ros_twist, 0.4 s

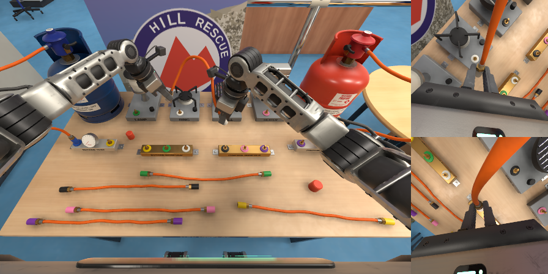R 496 -62 898, 9 14 -99, 87 -49 1, 17. L 612 141 898, 22 -40 -89, -88 -48 0, 17. Base. Head 0 54. Camera 113 0 1323, 58 0 -81, 0 -100 0

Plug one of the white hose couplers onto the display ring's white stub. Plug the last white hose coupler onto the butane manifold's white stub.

right_twist: {linear: {x: -0.082, y: 0.200, z: -0.006}, angular: {x: 0.71, y: -0.47, z: -0.40}}
right_gripper: {position: 0.000}
left_twist: {linear: {x: 0.029, y: -0.025, z: -0.003}, angular: {x: -0.70, y: -0.48, z: 0.41}}
left_gripper: {position: 0.000}
cmd_vel: {linear: {x: 0.000, y: 0.000}, angular: {z: 0.000}}
head: {pan: 0.00, tilt: 0.00}
